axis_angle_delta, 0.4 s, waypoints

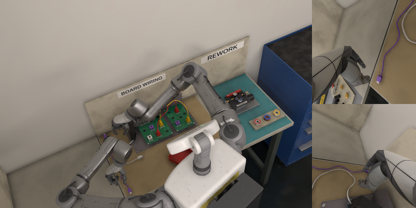R 685 -1 113, 2 11 -99, 70 71 10, 15, tips 15 29 134, 16 74 135, 6 47 80, -11 43 71. L 458 181 79, -42 2 -91, -65 -71 28, 15, tips 15 -28 134, 16 -73 135, 7 -46 80, -11 -44 71. Base. Camera -412 494 1690, 54 -37 -76, -66 -75 -10

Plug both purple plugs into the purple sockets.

right position: 6.7 3.0 -1.6; rotation: -0.36 -0.29 0.89 18.1; thumb: 0.0 -0.1 0.0; index: 0.0 -0.1 0.0; middle: 0.0 0.0 0.0; ring: 0.0 0.0 0.0
left position: -0.7 -1.6 -2.0; rotation: 0.69 0.54 0.49 26.0; thumb: -0.1 0.0 0.0; index: 0.0 0.1 0.0; middle: 0.0 0.0 0.0; ring: 0.0 0.0 0.0
base: 0.0 0.0 0.0
